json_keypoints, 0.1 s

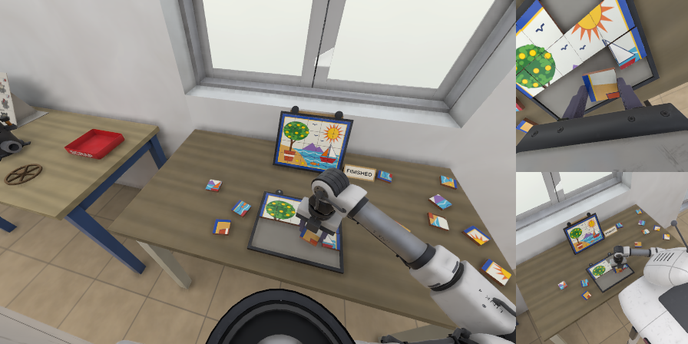R 578 -64 69, 0 -1 -100, -33 -95 1, 54. Base. Camera 248 21 633, 68 18 -71, 26 -97 0
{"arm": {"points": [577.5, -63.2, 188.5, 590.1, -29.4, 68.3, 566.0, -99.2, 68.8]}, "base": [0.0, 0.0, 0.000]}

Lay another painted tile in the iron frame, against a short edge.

{"arm": {"points": [584.3, -9.6, 184.4, 591.7, 21.7, 64.3, 577.9, -41.7, 64.5]}, "base": [-0.2, -0.2, 0.000]}
